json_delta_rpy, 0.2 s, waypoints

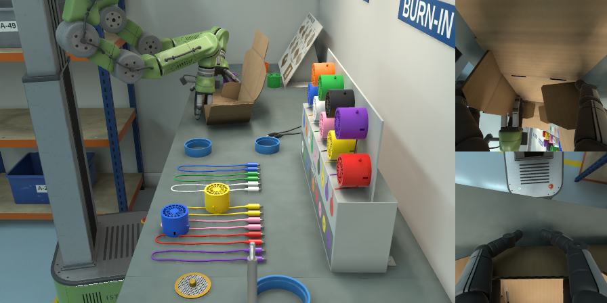R 397 -44 21, -13 0 -99, 3 100 0, 26, tips 18 -21 147, 18 21 147, -18 22 147, -18 -21 147. L 483 141 43, -16 -65 -74, 99 -11 -11, 126, tips 19 79 144, 18 -100 130, -18 -89 138, -18 107 125. Base. Camera 217 -1596 608, 16 89 -43, 98 -18 -2

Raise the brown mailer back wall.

{"right": {"position": {"x": -4.1, "y": -1.8, "z": -8.0}, "rotation": {"roll": 0.0, "pitch": 0.8, "yaw": 0.1}, "grip": 0.21, "thumb": {"thumb_x": 0.0, "thumb_y": -0.9, "thumb_z": 0.1}, "index": {"index_x": 0.0, "index_y": 0.1, "index_z": -0.1}, "middle": {"middle_x": 0.0, "middle_y": 10.5, "middle_z": 3.4}, "ring": {"ring_x": 0.0, "ring_y": -14.3, "ring_z": 3.7}}, "left": {"position": {"x": -1.9, "y": -3.5, "z": -9.0}, "rotation": {"roll": 0.2, "pitch": 0.5, "yaw": -1.6}, "thumb": {"thumb_x": 0.0, "thumb_y": -8.5, "thumb_z": 3.0}, "index": {"index_x": 0.0, "index_y": -1.8, "index_z": -1.2}, "middle": {"middle_x": 0.0, "middle_y": 0.3, "middle_z": 0.1}, "ring": {"ring_x": 0.0, "ring_y": -4.1, "ring_z": 4.1}}, "base": {"forward": 0.4, "left": 0.1, "turn_left": 0.0}}
